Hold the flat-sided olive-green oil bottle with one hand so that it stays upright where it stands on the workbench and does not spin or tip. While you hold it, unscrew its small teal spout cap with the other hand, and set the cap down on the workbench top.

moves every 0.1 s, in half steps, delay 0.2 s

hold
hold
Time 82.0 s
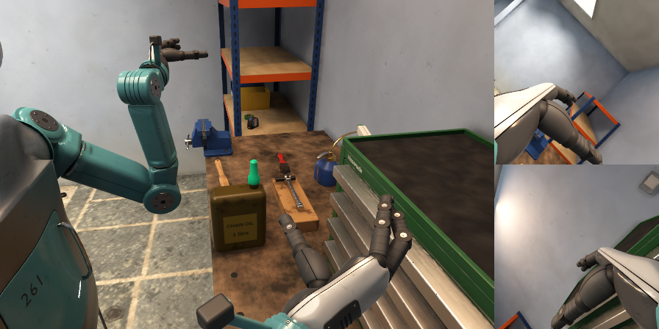C529 R528560327505483598596475491096t515488623i521606624m504606625e454627266 L464533463572493569570511429095t515512623i523394624m506394625e445613423

Li501500500
Li502500500m501500500
Lm502500500
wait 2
R500500500 L500500500i501500500
hold
Li500502501
R494494510508494503500 L513502498502504508500t500495501i500509501m500506500
R486484527520484510500e503500507 L534504497503510521500t500489501i500514501m500512500
R477472544535474517500e507496501 L556508495506518535500t500489501i500512500m500512500
R472464553544466523500e508496512 L572510492509524547500t500487500i500510500m500512500
R469462555550462529500e508496516 L577516490512526552500t500488500i500511500m500512500
R469464555551460531500e512494512 L576520488513528554500t500488500i500512500m500512500
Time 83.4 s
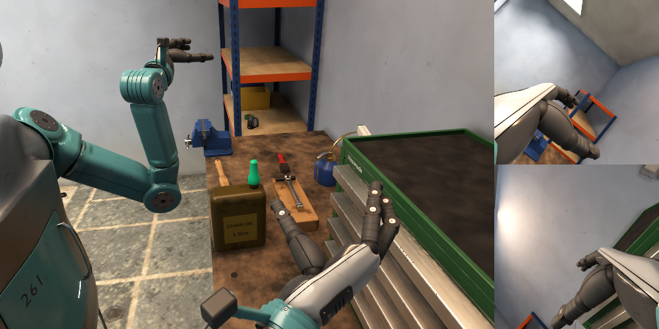C529 R526557330498473596598480496096t515488623i521606624m504606625e455626267 L469534463575499566565519426085t515504624i524406626m506402625e445612424

R472468549550460534500e514490506 L573524485514528553500t500498500i500499500m501504500
R477472544547460537500e517490507 L569526482516528552500t500488499i500503499m500505499
R479476544545460538500e514490515 L566530481516528552500t500499500i500503500m500503500
R481482544543460539500e504500540 L562532481517530549500t500496500i500505500m500505500
R486486545542460542500e493506559 L555536480517532549500t500491500i500505500m500505500
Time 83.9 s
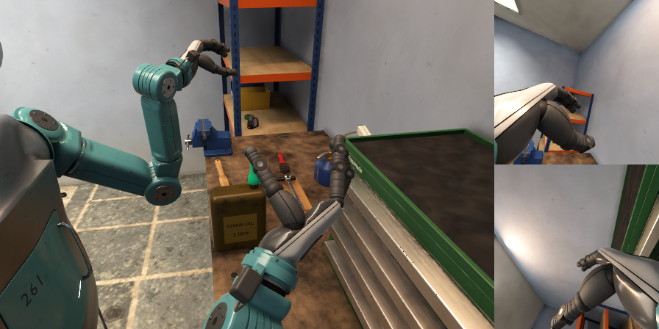C529 R517545344482429568595504530096t515488623i521606624m504606625e458624270 L490541458582533547525553419058t515490624i524417626m506417625e444610429

R487492546539458544500 L550538478519532549500t501476496i499510499m500511498
R489498547537460544500 L545540478521532548500t500496500i500502500m500502500
R492504548535460545500 L542542477521532548500t500507500i500497500m500497500
R493510554534460548500 L536542478521534548500
R493516559531460550500 L532542478520536546500m500497501
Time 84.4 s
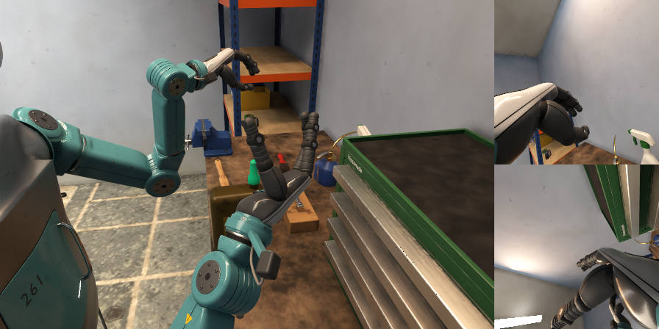C529 R514541354496405531572518566096t515488623i521606624m504606625e457625283 L504552452572560534477567430028t516471623i523428625m506427624e442607435

R491522560529460551500 L527542478521538543500
R488528563526462554500e519484511 L523544478522538541500
R485536570524462555500e529478504 L516544479522540541500
R484542572522462556500e529476506 L512544479521540539500
R476548576520464559500e523478516 L510542480520542537500
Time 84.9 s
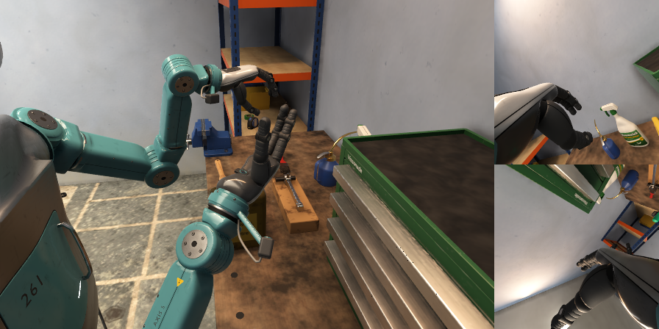C529 R513546368533406508534520592096t515488623i521606624m504606625e456624292 L511564446553580529432560457047t515484624i523422625m506421626e440604440

R470556581516464561500e521476521 L504540480520544537500
R463564584513466560500e522474523 L499538480519546535500
R456568583512468561500e525468524 L498536481517548532500
R448574581507470561500e527464525 L493536481517550530500
R442578577503472561500e526462527 L490532483516552528500
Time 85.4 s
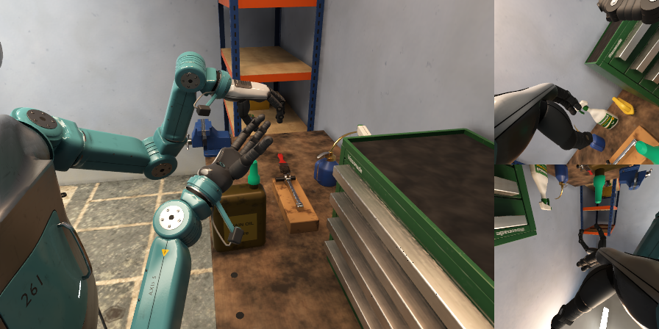C529 R508560389574434510495510599096t515488623i521606624m504606625e462618296 L512575441535589529407536499047t515484624i523422625m506422626e438600445

R434582571500476560500e524460531 L485528483514554524500
R431584564496478557500e522456532 L483526484513554523500e489484519
R425584556494482556500e519454535 L480522485511556519500e479476530
R423586548490486554500e507466537 L477518484510558515500e479474530
R420586541487488551500e484494536 L475514485506558513500e476474529
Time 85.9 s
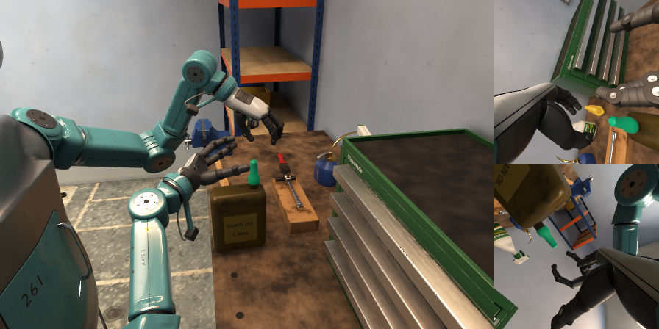C529 R494583409594479528470496595096t515488623i521606624m504606625e468609304 L509584436526592528412511547047t515484624i523422625m506422626e436597449

R418588533486490549500e465516533 L475512485503560512500e484480521
R422582522484494545500 L474506488501556506500e486480518
R431572513485496538500 L477502489499548503500e485482516
R446556508487498528500 L480500492498538501500e490486511
R460542504490498520500 L486498494498528501500
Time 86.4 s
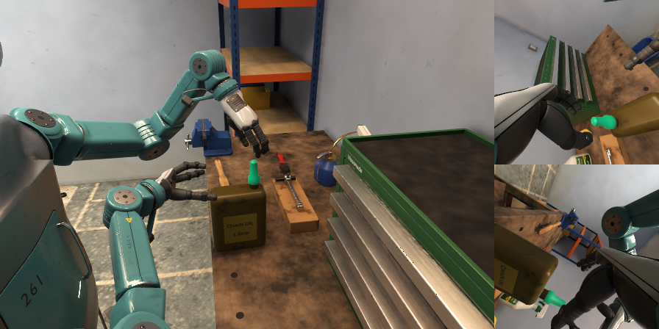C529 R473607419590524536465491593096t515488623i521606624m504606625e463608313 L503587432529594519447499585047t515484624i523422625m506422626e431591456

R476526501493498512500 L492500497498518501500
R489512501
hold
R500500500
hold
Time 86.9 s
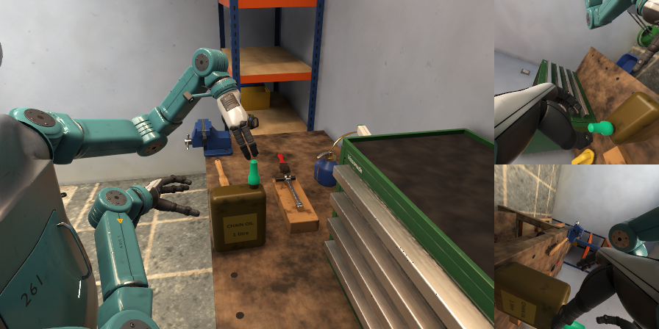C529 R464617420584541535465493593096t515488623i521606624m504606625e458611315 L500587430533594511467500595047t515484624i523422625m506422626e430589457

R504500500t500503501i500497501m500497500 L503504501499500503500t500498500i500503500m500503499
R517504507t500505501i500495501m500495500 L516516506495500513500t500494500e511488499
R533510513m500495500 L526532512492500524500t500498501m500502500e521480497
R547518520t500504500i500494500m500495500 L527554514488500535500t500493500i500503500m500503500e527488487
R555522522501500502500t500504500m500495500 L517572507488500539500t500501500i501500500m500500501e524494486
R551522522t500506501i500497501m500498500 L510574502489500532500i500499500e514498491
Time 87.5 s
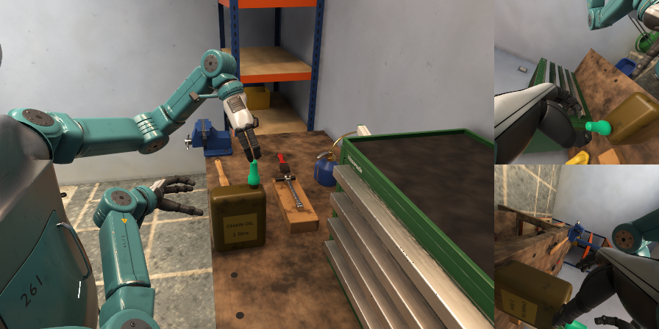C529 R467618422584541535465493593094t515492624i521601625m504602625e459610316 L502590431524597508467500595041t515481624i523424625m506424625e432587457

R542520518t500516502i500491501m500495500 L504562503493498521500i500499500m500499500
R531514514500498500500t500501500i500499500m500499500 L501548502t500502500
R522510509i500501499m500499500 L500534500
Ri500505499 L500516500
R503502501
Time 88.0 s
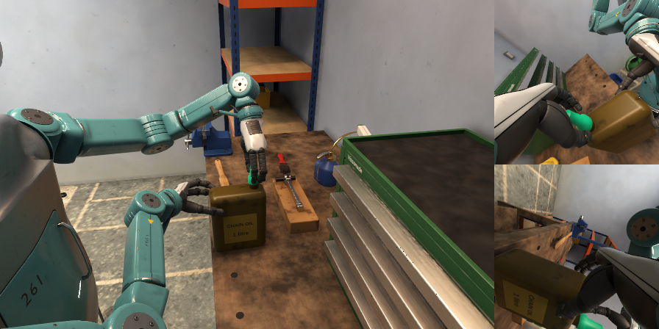C529 R478623426584542535465492593076t515503626i521593626m504597625e460608317 L504606432500600500467500594041t515481624i524424625m506424626e435588454

L500500500
hold
Rt500501500i500499500m500499500
Rt500505500i500495500m500495500
Ri500495500
Rt500505500i500495500m500495500
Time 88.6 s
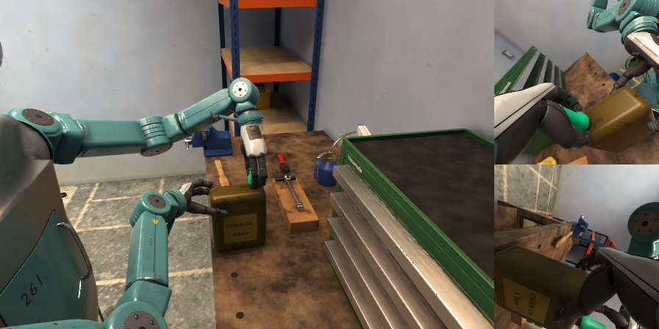C529 R480624427584542536464492593084t515497624i521596625m504597625e460608317 L504609432500600500467500594042t515482624i524425625m506424625e435589454

Rt500505500i500495500m500495500
Rt500505500i500495500m500495500
Rt500505500i500495500m500495500
Rt500501500i500499500m500499500
Rt500517499i500489500m500495499
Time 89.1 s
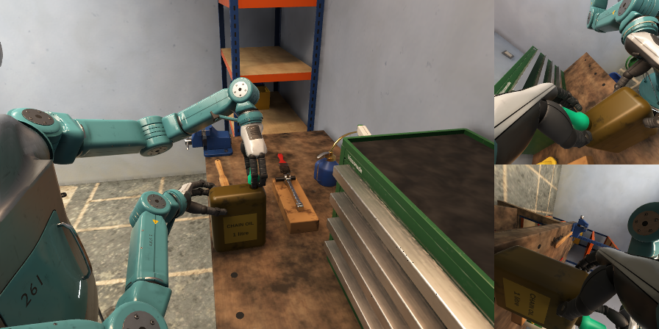C529 R480624427584542536464492593068t515505624i521588625m504588625e460608317 L504609432500600500467500594042t515482624i524425625m506424625e435589454

Rt502532496i500479499m500490499
Rt503543492i499472497m500486498
Rt503541492m500486498
Rt503543491i499472496m500484498
Rt503543490
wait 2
R500502500 L503500501501504502500t500497500i500503500m500503500
R500504500 L503500501501506502500t500495500i500505500m500505500
hold
L500500500t500496500i500504500m500505500
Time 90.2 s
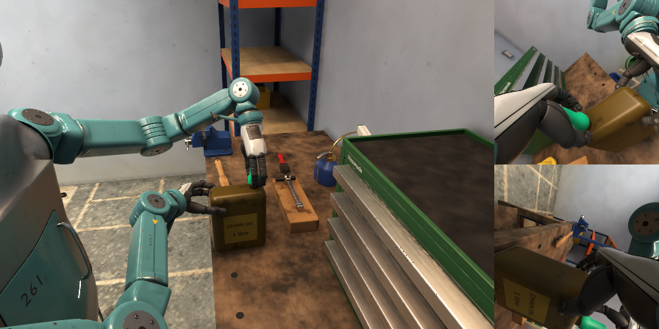C529 R480624427584542535465493593064t515507624i521586625m504587625e460608317 L504609432500600500468500595041t515481624i524425625m506425625e435589454

R501504502 Lt500497500i500504500m500505500
R500506500 Lt500497500i500504500m500505500
R500508500 Lt500497500i500504500m500505500
R500512500 Lt500501500i500505500m501500500
R500514500 Lt499500500i501500500m500501500
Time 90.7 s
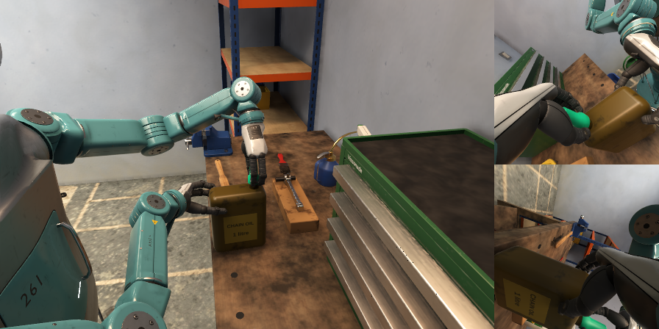C529 R480624427584542535465492593064t514507624i521586625m504587625e460608317 L504609432500600501469499595028t515476624i524432625m506432625e436588454

R502516499 Lt501485496i499506498m500507497
Rt507543490m501485497 Lt503470490i498512496m499514494
hold
Li498512497m499514495
Li498512496
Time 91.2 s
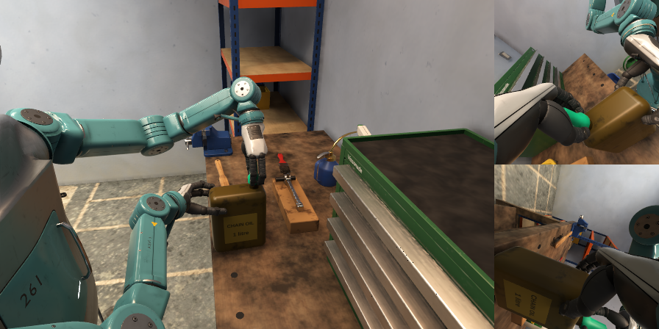C529 R480625427584541536464491593064t512507624i520586625m503587625e459609317 L504609432500600501469499595023t515474624i524435625m506434625e436588454

hold
Lt503470488i498514495m500516493
Lt504466486i498515494m500517492
Lt505463484i498517494m499519491
L503500501t504469488i498514495m499516493
Lt503473491i498511497m499514495
Lt503472490i498512496m500514494
Lt503468487i497514495m500516493
Rt509543490 Lt504464485i497516494m500518491
Lt504463484i497517494m499519491
hold
L503500501500494500500
L503500501499484498500
L503500501499472498500
L504500503500466500500
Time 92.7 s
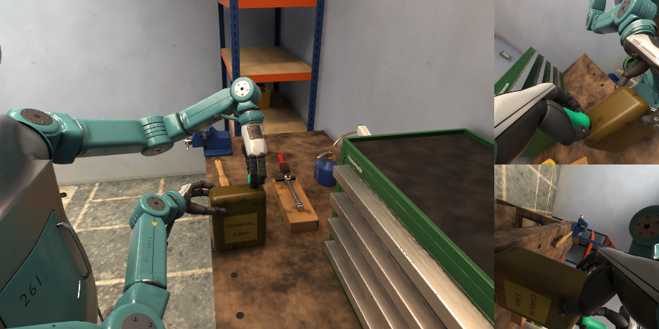C529 R480625427584541536464492593064t513507624i520586625m503587625e459608317 L504609432500600501469499595023t515473624i524436625m505435625e436588454

L505500502500462500500
L505500502500458500500t509463484
L506500504499456498500
L506500504499454498500t513462484
L504500505499454498500t515462484m500520491
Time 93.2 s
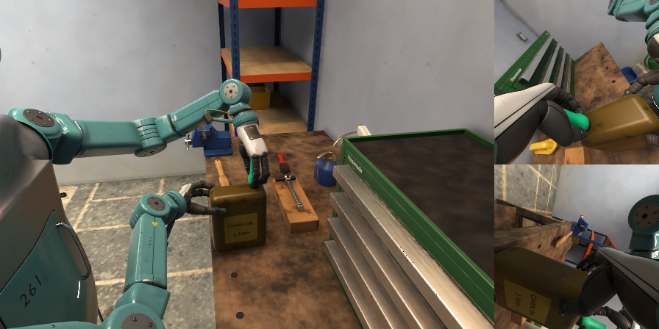C529 R480625427584541536464492593064t513507624i520586625m503587625e460608317 L504609432499600501443499582022t509473623i524437625m506434625e430591457

L504500505500454500500t518462484
L504500505500454500500
R500514500 L504500505500454500500t522462483m497522490
Rt510544490 L504498505500456500500
L504498505500456500500t526462483i497511496
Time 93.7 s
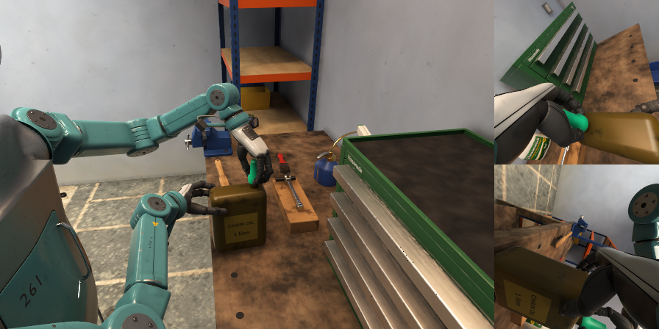C529 R480625427584541536464492593064t513507624i520586625m503587625e460608316 L504609432499600500417500556020t503472623i524440624m509433625e423592460

L504498505501466497500
L504498505501480497500t527461482
hold
Lt512462482i496519492m499519490
L498502496t502465484i497522492m500517492
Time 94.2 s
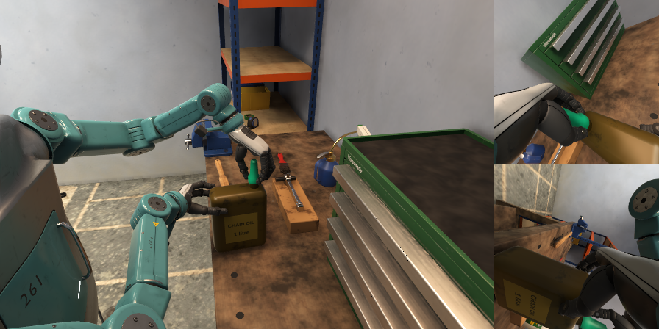C529 R480625427584541537464492593064t513506624i520586625m503586625e460608316 L504609433501600500405501531023t517473624i524435625m506435625e421592461

L497502495499496503500t497469487i498519493m500513493
L498502496499484503500t494475491i499516495m500510495
L498502496499468503500t493479493i498513496m500508496
L498502496498448501500t493481495i498512497m500507497
L498502496500432500500t494483495i498511497m501507497
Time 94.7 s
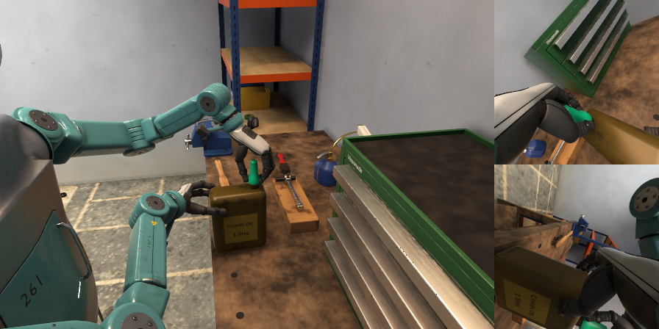C529 R480625427584541535465492593065t514506624i520586625m503586625e459608317 L505609433500600500403500525020t528472623i524434625m505438624e421592460

L499502498500418500500t496484496m501507497
L500502500500408500500t498485496i499510497
L500502500498404501500t499485496i499509497m500508497
Rt510544490 L500502500498404501500t500485496e562492468
L501500497501416502500t500486496i499508498m500507497e553454490
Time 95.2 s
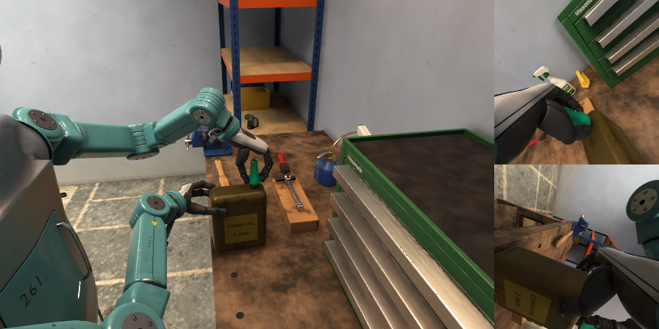C529 R480625427584541535465492593064t514506624i520586625m503586625e459608317 L505609432500600500404500472024t519473624i523434625m506435625e426595457

L501500497503430501500t500486496e541410511
L500502500500436500500t500487497e534386515
L499502503498434501500m500509497e532382507
L499502503498434501500e539396488
L499502503500444500500e532422483
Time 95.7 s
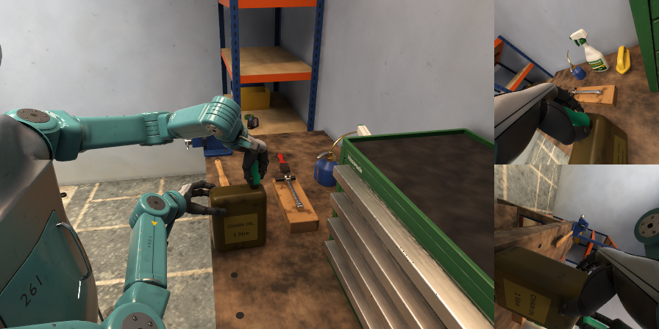C529 R480625427584541535465492593064t514506624i520586625m503586625e459608317 L505609432500600500452500412024t516473624i524434625m506433626e438580455

L499502503500458500500e524448482
L499502503500476500500
hold
L499502503
hold
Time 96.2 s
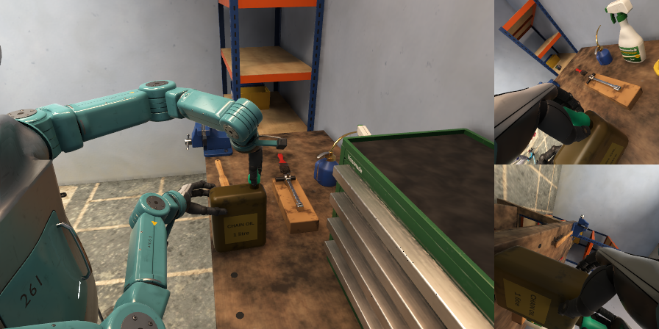C529 R480625427584541535465492593064t514506624i520586625m503586625e459608317 L505608432501600500492500400024t517473624i524434625m506434625e445563452

hold
L501502502501502502500t500493498i499504499m500504498e500492500
L501502502500506500500t500499500i500501500m500501500e498488501
L501502502500518500500t500501500i500499500m500499500e487490511
L499502503500532500500t500501500i500498500m500498500
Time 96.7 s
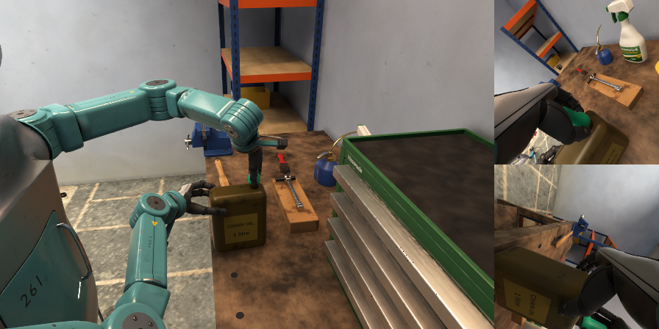C529 R480625427584541535465492593064t514506624i520586625m503586625e460608317 L505609432500600500492500400025t517474624i524434625m505434625e445562452

L501502502498556501500t500502500i500498500m500498500
L501500502498576501500t500502500i500497500m500497500
L499500503500590500500t499506500i500495500m500494500
L501500502500598500500t499504500m501495500e421500547
Rt511544490i500473496m500486498 L501502502498602501500t498503500
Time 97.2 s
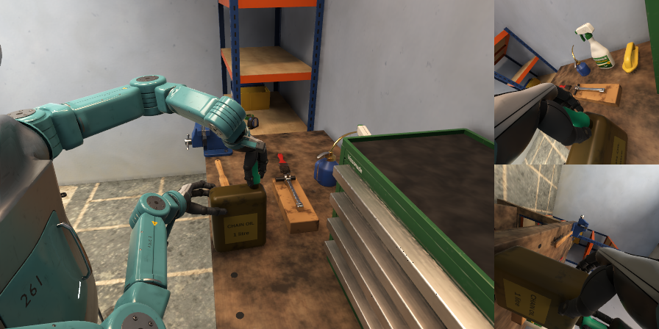C529 R480625427584541535465492593064t514506624i520586625m503586625e459608317 L504609432499600500448500415031t517477624i524430625m505431626e437561458

L501500502497602499500
L501500502497602499500
L502500504499602498500e452500516
L502500504499598498500
L502500504497594499500
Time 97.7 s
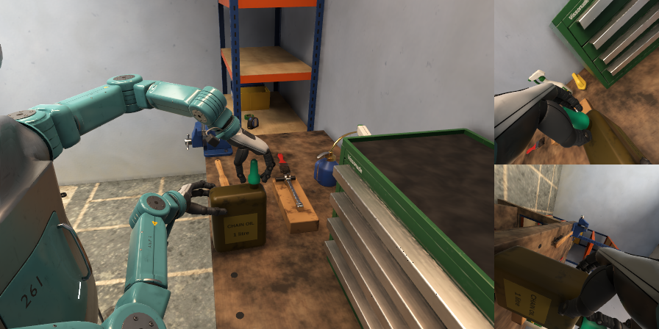C529 R480625427584541535464493593064t514506624i519586625m502586625e460609317 L504609432499600500401499489038t515480624i524427625m506426626e419562467

L502500504498592501500
L504500503498594501500
L503502501500590500500
L503502501499584498500
L500500500499570498500
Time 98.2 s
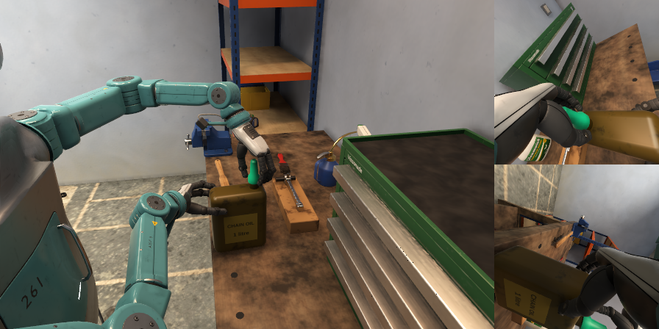C529 R480625427584541535464493593064t514506624i519586625m502586625e460609317 L504608432499600500426499567038t515480624i524427625m506426626e418563468

L500500500500552500500
L501502502500532500500
hold
L501502502
R500514500
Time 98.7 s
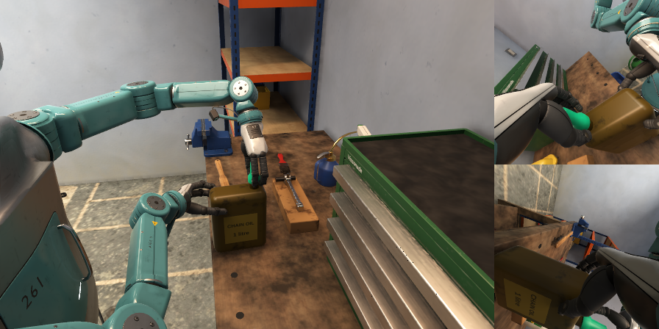C529 R480625427584541535464493593064t514506624i519586625m502586625e460609317 L504609432500600500465501594038t515480624i524427625m506426626e429566463

hold
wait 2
L500502504
L500502504501500502500e497492499
hold
hold
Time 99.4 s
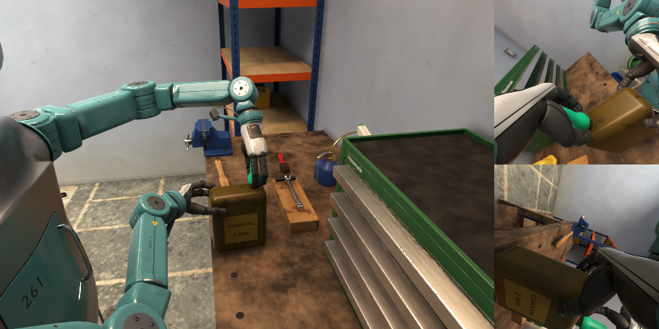C529 R480625427584541535464493593064t514506624i519586625m502586625e460609317 L504609433500600500465500594038t515480624i524427625m506426626e429566463

hold
hold
L503498501500502500500t500495500i500504500m500504500
L504496500500504500500t500494500i500505500m500506500
L504498500500504500500t500494500i500505500
Lt500495500i500505500m500506500
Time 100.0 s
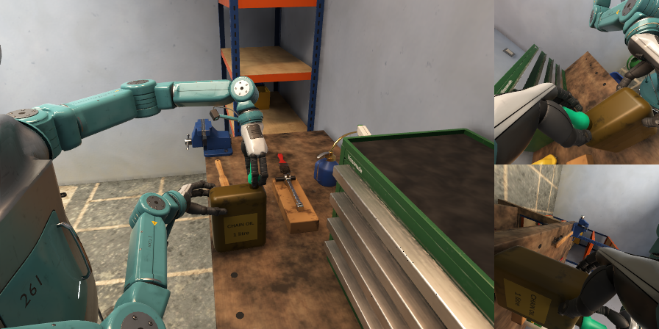C529 R480625427584541535464493593064t514506624i519586625m502586625e460608317 L504609433500600500465500594037t515480625i524427625m506427626e429565463

Lt499500500i500505500m500506500
L500500500500498500500t500501500i499506500m500506500
L501500502500488500500t500494499i499502500m500502499
L500502504500472500500t501487497i499502499m500502498
L500502504500450500500t502482496i499504498m500504497
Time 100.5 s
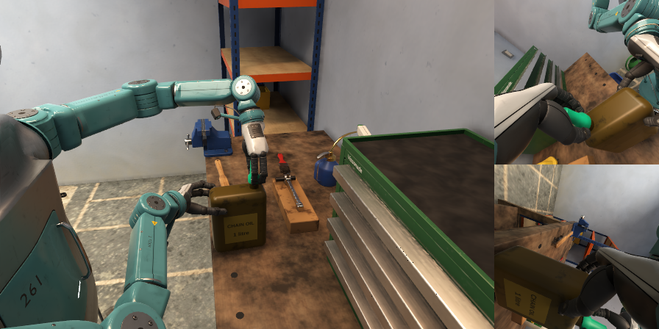C529 R480625427584541535464493593064t514507624i519586625m502586625e460608317 L505608432500600500467499594027t515477625i524434626m506435626e430564462

L501502502500432500500t502485496m500506497
L501500502499418498500i499507498m499508497
L500500500499410498500
L500500500497406499500
L502500499497406499500e487486504
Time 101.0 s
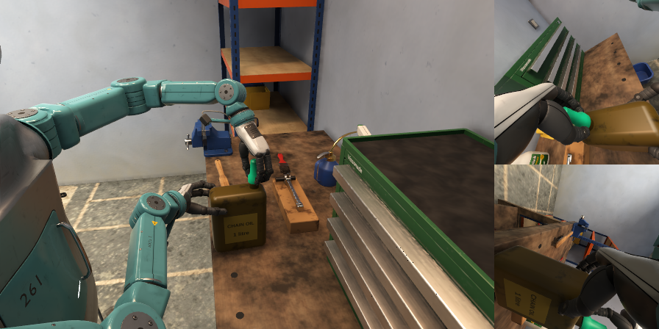C529 R480625427584541535464493593064t514506624i519586625m502586625e460608317 L505608433499600501433499574024t515474624i524433625m507434625e420564467

L503500501500404500500
L503500501500402500500
L503500501500398500500
L503500501500398500500
L503500501500398500500e575486466
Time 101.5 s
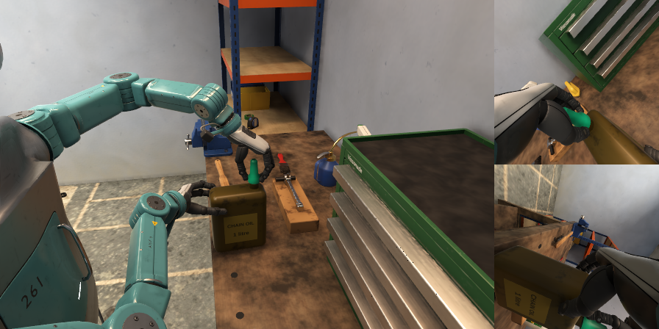C529 R480625427584541536464493593064t514506624i519586625m502586625e460609317 L504608433499600500400499491024t514474624i524434625m506434625e417561468

L503500501500398500500
L503500501502402499500
Rt510544490m502486498 L503500501501412502500
L503500501501430502500e558490459
L502500499501446502500m501506498e540472468
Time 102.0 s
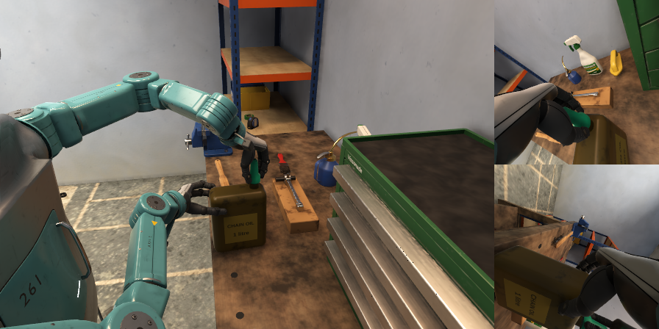C529 R480625427584541535464493593064t514506624i519586625m502586625e459608317 L505608432501600499445500417024t514474624i524434625m506435625e434559460

L501498502501466502500
L503494501501484502500e512480488
L503490501e504478494
L500484500e502476495
L498478501e499478498
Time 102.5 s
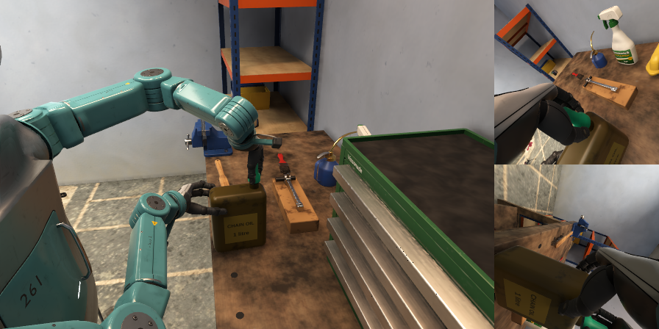C529 R480625427584541535464492593064t514507624i519586625m503586625e460608317 L505607433501600500483500401024t515474624i524434625m507434625e443555453

L499474503e496476497
L501480502e500482496
hold
hold
hold
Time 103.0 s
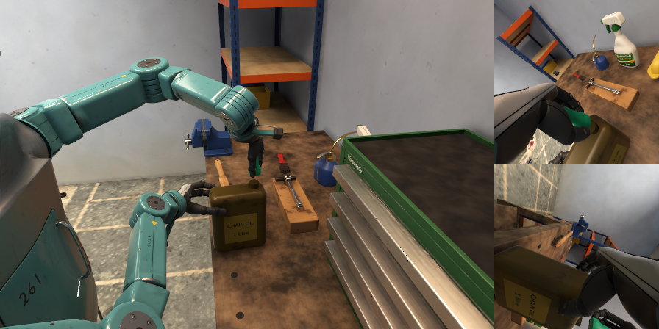C529 R480625427584541536464492593064t514507624i519586625m503586625e459608317 L505602432501600500483500401024t515474624i524434625m507434625e443550452

hold
L507500472498502501500e515482481
L514502442498504501500e530464461
L518524418500506500500e544474448
L517556412500508500500e553504444
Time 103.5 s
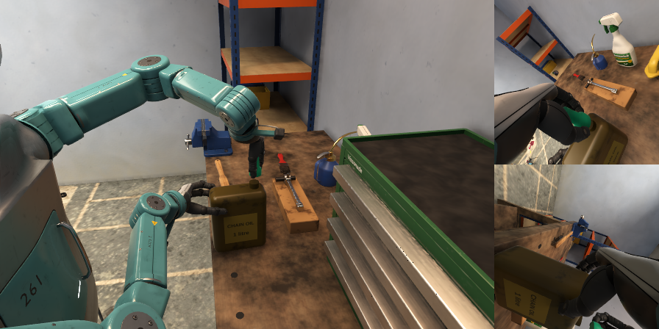C529 R480625427584541535464492593064t514506624i519586625m503586625e459608317 L505602430500600500483500401024t515474624i524434625m507434625e444548451

L516584419500508500500e554534447
L515600435500508500500e545550456
L511612453498508501500e535554466
L508618465498508501500e526560472
L505622478499508498500e520570477
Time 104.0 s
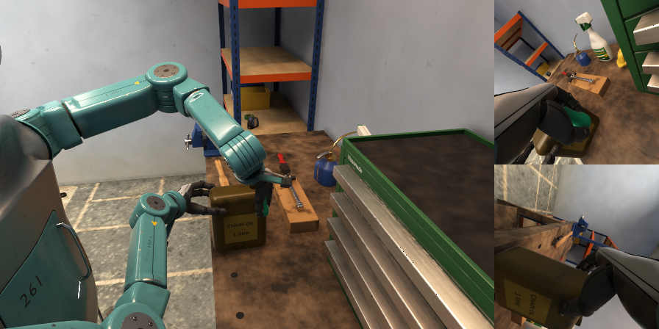C529 R480625427584541536464492593064t514507624i519586625m503586625e459608317 L509620409500600500476500403024t515474624i524434625m507434625e456551437

L503622488499508498500e515576480
L502610495499508498500
L500592500
L498572501
L501556502
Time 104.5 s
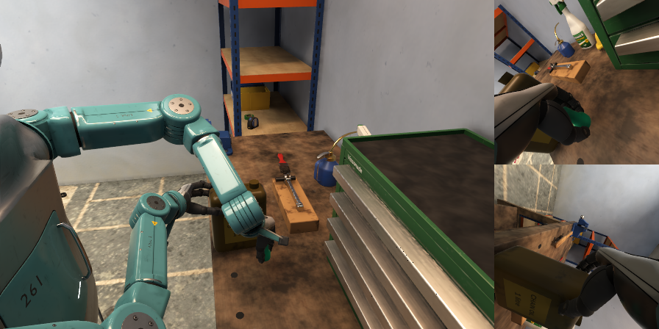C529 R480625427584541536464492593064t514507624i519586625m503586625e460608317 L510647404500600500470500405024t515474624i524434625m507434625e461568431

L501534502
L501518502
L501508502
L501506502
hold
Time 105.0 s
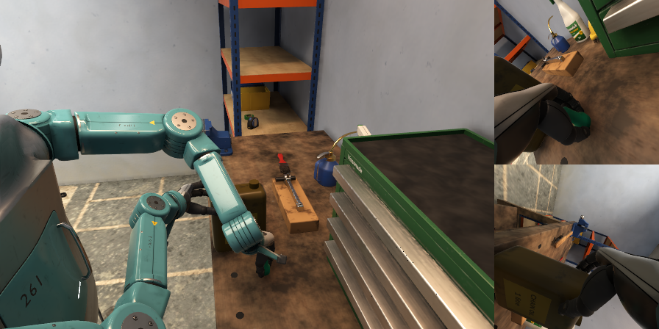C529 R480625427584541536464492593064t514507624i519586625m503586625e460608317 L510660404500600500469500405024t515474624i524434625m507434625e461576428

L501504502
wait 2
R500508500t506523498i500486499m500493499 L500504500501502502500t501493499i500503499m500503499
R500504500t501500500i500499500m500499500 L500504500501504502500t501500500i500501500m500501500
R500500500t500499500i500501500m500501500 Lt500501500i500499500m500499500
R500496500t500499500i500502500m500502500 L501502502t500502500i500498500m500498500
R492490497t500499500i500502500m500502500 L500488500500498500500t500502500i500497500m500497500
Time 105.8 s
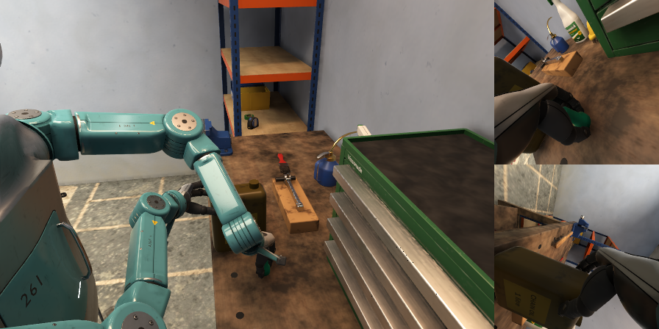C529 R480625427584542535464493593067t513505624i519587625m503587625e460608317 L510660404500600500468500405026t516475624i524433625m507434625e461576428

R481486493t500498500i500502500m500503500 L500468500500496500500t500503500i500497500m500497500e499476507
R466478490t501492499i501508500m501508500 L501438497t500508500i500492500m500491500e499458512
R456470483t501490499i501513500m501513500 L501414493t500510500i499489500m500488500e501448511
R455464480t501487499i501514499m501515500 L503410488508500498500e505450497
R458460478t501490499i501509499 L505418482517500494500e512456479
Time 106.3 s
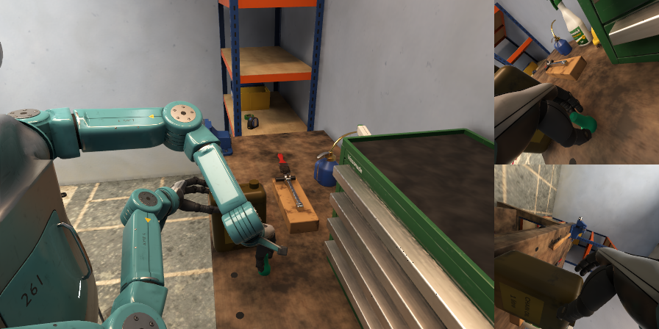C529 R476622426583542536464492593075t513501624i519591625m503591625e460608316 L510654404500600500469500405034t516479624i524429625m507429625e461572430

R464456475i501504499e519476502 L506428475525500492500
R469454473e527470500 L506436471531500492500
R478458473e520478499 L507448468531500492500
R482462477e511488499 L507460468528500493500
R488470484e510486502 L505472473522500494500
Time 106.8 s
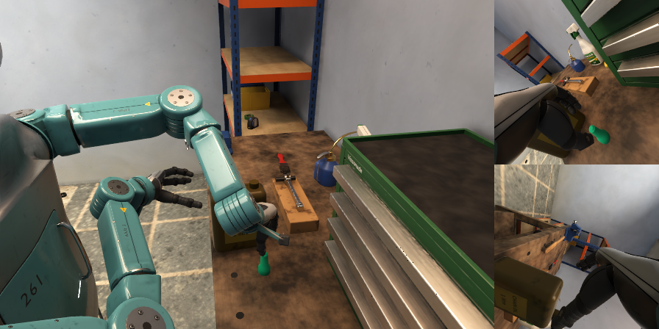C529 R466611420584542536464492593096t515488623i521604625m504606625e463605316 L511633400505599516470517406052t516487624i523420625m507419625e465561423

R492478488e512484501 L506482480515500495500
Re509488500 L504490489
R499498498
R500500500 L500500500
hold
